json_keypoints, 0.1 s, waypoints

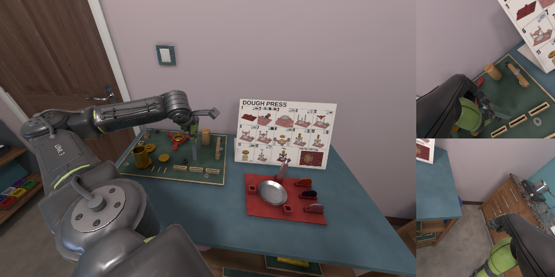R 422 -294 252, 0 0 -100, 100 0 0, 96, tips 15 -12 123, 21 106 124, 4 106 125, -13 107 122, -28 104 102. L 343 487 185, 0 1 -100, -73 -69 0, 3, tips 16 -33 124, 17 -58 125, 6 -45 63, -10 -43 56, -22 -41 51. Base. Head 51 38. Camera 75 68 574, 50 61 -62, 77 -63 0
{"right": {"points": [422.0, -294.1, 371.6, 363.9, -294.1, 251.6, 479.9, -294.2, 251.5], "thumb": [15.0, -12.0, 123.1], "index": [21.1, 105.6, 124.2], "middle": [4.0, 106.3, 125.3], "ring": [-12.5, 106.7, 121.6], "little": [-28.1, 104.4, 102.2]}, "left": {"points": [343.3, 486.2, 305.1, 334.8, 479.0, 185.1, 351.6, 494.9, 185.2], "thumb": [15.5, -33.1, 124.0], "index": [16.6, -57.7, 125.3], "middle": [6.5, -44.7, 63.2], "ring": [-10.1, -43.3, 55.8], "little": [-21.8, -41.3, 51.1]}, "base": [0.0, 0.0, 0.000], "head": [0.886, 0.665]}

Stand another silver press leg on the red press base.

{"right": {"points": [422.2, -294.3, 371.6, 364.1, -294.1, 251.6, 480.1, -294.2, 251.5]}, "left": {"points": [372.8, 414.8, 305.0, 365.1, 408.2, 185.0, 379.6, 421.9, 185.0], "thumb": [19.3, -60.1, 113.0], "index": [20.8, -31.8, 112.4], "middle": [6.5, -44.2, 63.2], "ring": [-10.2, -43.5, 55.6], "little": [-21.0, -40.5, 51.9]}, "base": [0.5, -0.5, -0.001], "head": [0.879, 0.665]}
